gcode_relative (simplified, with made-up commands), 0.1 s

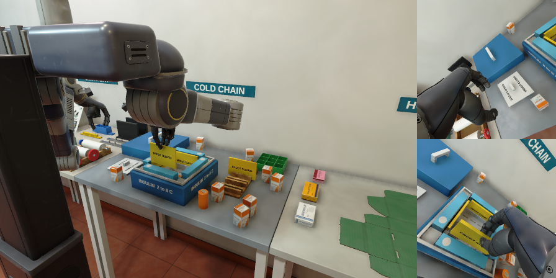R 403 55 206, -1 0 -100, 100 -4 -1, 3, tips 15 38 123, 23 56 125, 6 56 124, -10 42 56, -22 42 51. L 383 390 252, 0 0 -100, -100 0 0, 48, tips 15 -15 124, 23 -78 125, 6 -78 125, -10 -40 66, -21 -39 60. Base. Camera -312 -538 589, 82 44 -36, 47 -88 0

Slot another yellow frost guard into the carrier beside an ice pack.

T1 G91 G1 X0.5 Y-1.2 Z-6.8 A0.9 B-0.4 C1.0 S0.0
T2 G91 G1 X0.0 Y0.0 Z0.0 A0.0 B0.0 C0.0 S48.4
